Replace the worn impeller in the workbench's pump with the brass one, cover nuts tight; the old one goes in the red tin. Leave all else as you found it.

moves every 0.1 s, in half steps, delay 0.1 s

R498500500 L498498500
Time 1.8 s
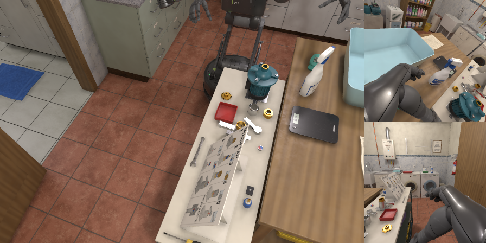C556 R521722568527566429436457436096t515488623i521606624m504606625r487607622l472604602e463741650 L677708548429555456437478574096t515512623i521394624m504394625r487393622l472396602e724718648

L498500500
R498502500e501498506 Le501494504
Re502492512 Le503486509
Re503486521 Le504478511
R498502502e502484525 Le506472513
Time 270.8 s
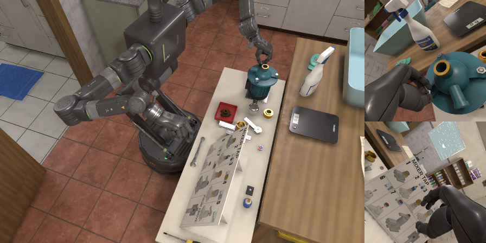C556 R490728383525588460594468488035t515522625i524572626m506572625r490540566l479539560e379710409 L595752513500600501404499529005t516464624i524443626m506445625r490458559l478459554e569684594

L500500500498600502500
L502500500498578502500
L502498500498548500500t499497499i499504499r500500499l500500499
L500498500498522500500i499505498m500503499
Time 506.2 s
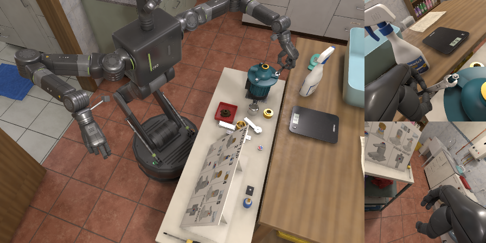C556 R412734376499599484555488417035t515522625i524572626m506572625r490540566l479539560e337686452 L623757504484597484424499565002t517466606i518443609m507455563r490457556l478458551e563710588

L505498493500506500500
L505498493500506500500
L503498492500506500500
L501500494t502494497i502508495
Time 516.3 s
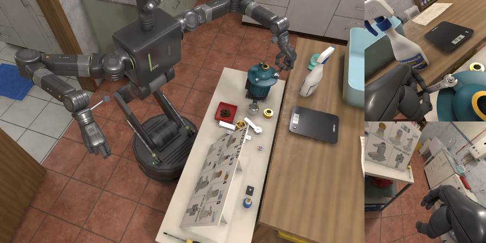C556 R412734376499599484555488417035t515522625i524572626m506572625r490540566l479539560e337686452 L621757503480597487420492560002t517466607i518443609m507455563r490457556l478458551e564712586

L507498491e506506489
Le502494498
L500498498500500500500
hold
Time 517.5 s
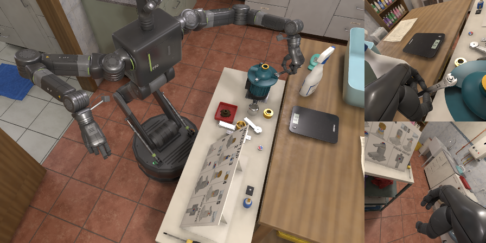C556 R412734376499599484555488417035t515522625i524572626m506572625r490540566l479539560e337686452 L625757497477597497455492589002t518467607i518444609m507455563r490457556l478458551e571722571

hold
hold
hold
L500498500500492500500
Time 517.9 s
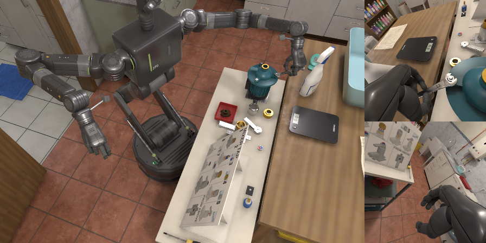C556 R412734376499599484555488417035t515522625i524572626m506572625r490540566l479539560e337686452 L626757496477597500466492594002t518467607i518444609m507455563r490457556l478458551e573723566

L499498504500484500500
hold
L500500502
L506500503500498500500
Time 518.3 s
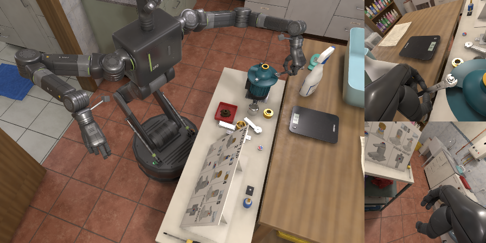C556 R412734376499599484555488417035t515522625i524572626m506572625r490540566l479539560e337686452 L626757496477597498460492591002t518466607i518444609m507455563r490457556l478458551e572723568

L511498506
L515496508
L517496509
L517492509
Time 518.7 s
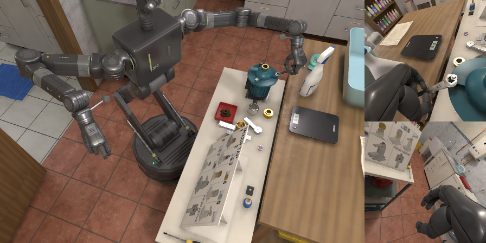C556 R412734376499599484555488417035t515522625i524572626m506572625r490540566l479539560e337686452 L628757498477597498459492591002t518466607i518444609m507455563r490457556l478458551e572723568

L517488509
L513482506
L507480505502498498500
L494482509503484496500
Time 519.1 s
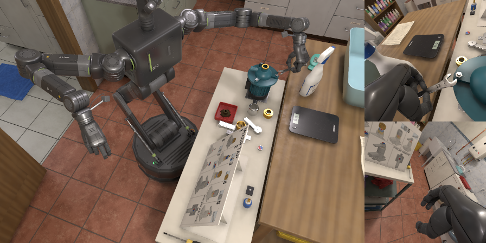C556 R412734376499599484555488417035t515522625i524572626m506572625r490540566l479539560e337686452 L631755499477597498459492591002t518466607i518444609m507455563r490457556l478458551e573722567

L481492515503466494500
L470498522501454492500
L466498521499450492500
L466496521499448494500
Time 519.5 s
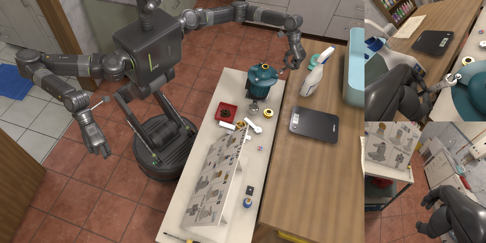C556 R412734376499599484555488417035t515522625i524572626m506572625r490540566l479539560e337686452 L627754503482598495440493580002t518466607i518444609m507455563r490457556l478458551e569719576

L467498519499448496500
L467498519496448497500
L467500519494448497500
L466498521494446497500
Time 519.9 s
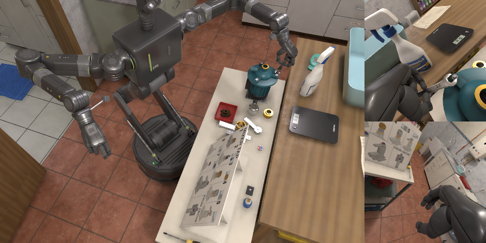C556 R412734376499599484555488417035t515522625i524572626m506572625r490540566l479539560e337686452 L621753506488599488417496556002t518466607i518444609m507455563r490457556l478458551e562708588

L466500521496446499500
L469498519494446499500
L469500519494448501500
L471498518494452501500
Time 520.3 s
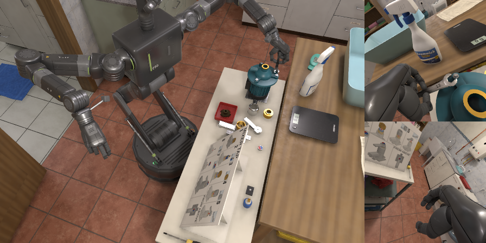C556 R412734376499599484555488417035t515522625i524572626m506572625r490540566l479539560e337686452 L615753510495598482403500524002t518466607i518444609m507455563r490457556l478458551e557699594

L475498514494460501500t501491495
L487498508496476501500
L495500503
L500500500500498500500
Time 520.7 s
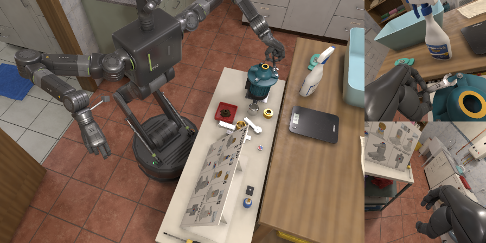C556 R411734376499599484555488417035t515522625i524572626m506572625r490540566l479539560e337686452 L611753513499597478400500502002t518466607i518443609m507455563r490457556l478458551e555695596

L502500498
hold
hold
L495508491501492504500
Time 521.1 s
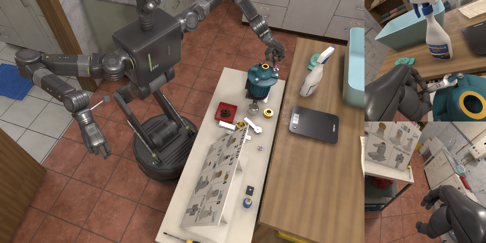C556 R412734376499599484555488417035t515522625i524572626m506572625r490540566l479539560e337686452 L611753513499597478400500502002t518466607i518443609m507455563r490457556l478458551e555695596

L490516486501486506500
L490520484
L496516489500494502500
L499508494
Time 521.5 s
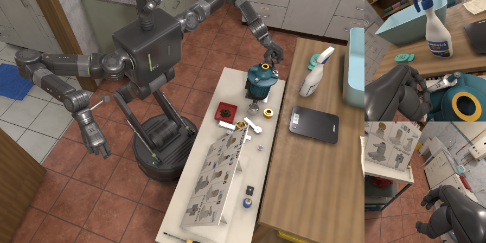C556 R412734376499599484555488417035t515522625i524572626m506572625r490540566l479539560e337686452 L609756511498598478400497496002t518466607i518443609m507455563r490457556l478458551e557699594

hold
hold
L501500496
L503500494
L503500492500502500500
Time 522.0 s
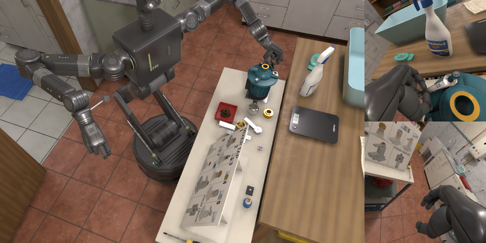C556 R411734376499599484555488417035t515522625i524572626m506572625r490540566l479539560e337686452 L609757511498597478400497495002t518466607i518443609m507455563r490457556l478458551e558700594

L503498492
L503498494
L505498497500502500500
L506498499
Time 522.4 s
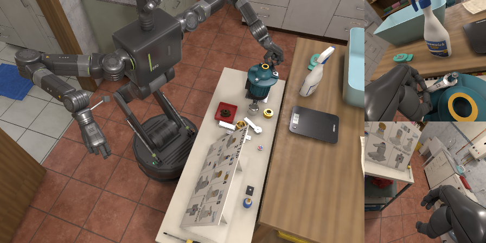C556 R412734376499599484555488417035t515522625i524572626m506572625r490540566l479539560e337686452 L610757510498597478400497496002t518466607i518443609m507455563r490457556l478458551e558701593

L508498499500504500500
L509498497500506500500
L509498495500508500500
hold
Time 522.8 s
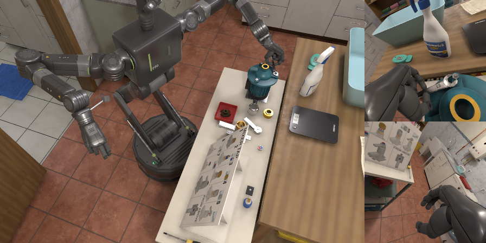C556 R412734376499599484555488417035t515522625i524572626m506572625r490540566l479539560e337686452 L611757510497597478400497499002t517466607i518443609m507455563r490457556l478458551e558701593

L503500494500504500500
hold
hold
hold
